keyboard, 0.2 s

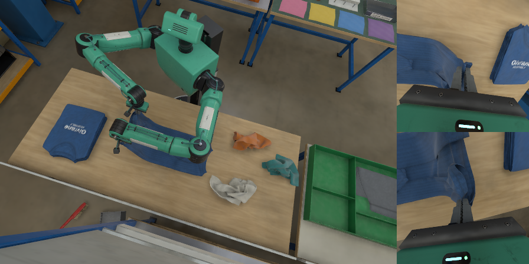R -271 1082 552, -16 99 5, -95 -17 28, 2. L -327 1078 369, -17 98 5, -95 -17 28, 7. Base. Camera 2123, 7 93 37, 100 -8 0

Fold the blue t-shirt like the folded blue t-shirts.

R> a2 w1 z3 L> a2 w1 x2 B -5 8 0.0
